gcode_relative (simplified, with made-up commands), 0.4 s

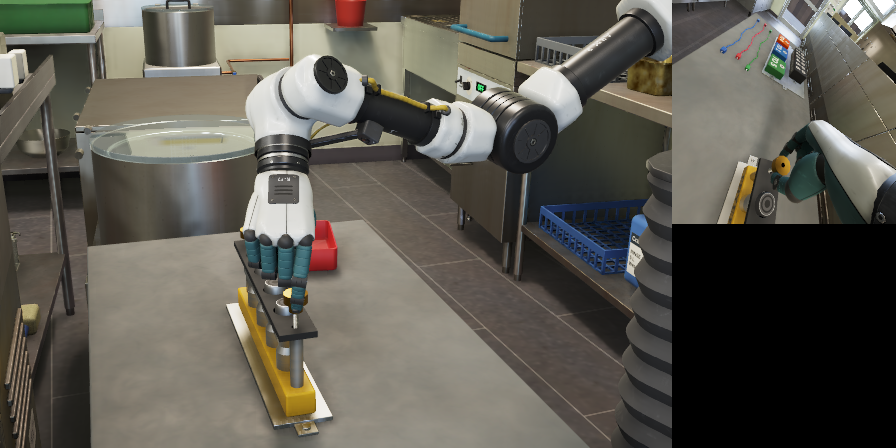R 635 -244 156, 0 0 -100, 56 83 0, 13, tips 15 28 124, 16 66 125, 6 45 63, -10 43 56, -22 42 51. Base. Camera 1088 447 538, -56 -76 -34, -81 59 0

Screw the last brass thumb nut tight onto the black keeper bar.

G91 G1 X-0.4 Y0.2 Z-8.4 A0.0 B0.0 C0.0 S0.0
